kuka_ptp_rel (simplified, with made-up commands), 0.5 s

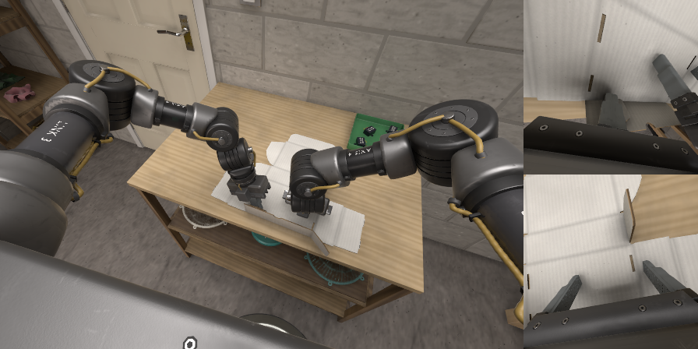R joints 85 -7 -125 90 -64 -32 17, 524 -16 18, 47 -5 -88, -11 -99 0, 110. L joints 83 27 -114 98 -48 3 -28, 467 126 26, -12 -33 -94, -9 -94 34, 0. Torso joints 772. Base. Head 15 52. Camera 119 20 661, 59 16 -79, 27 -96 0

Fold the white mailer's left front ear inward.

R: PTP_REL {A1 -0.11, A2 -0.06, A3 -0.06, A4 -0.16, A5 0.08, A6 -0.02, A7 -0.09}
R: GRIP(109.9)
L: PTP_REL {A1 1.31, A2 9.13, A3 -0.26, A4 8.37, A5 6.43, A6 -13.16, A7 -7.52}
SET_torso({t1 0.9})
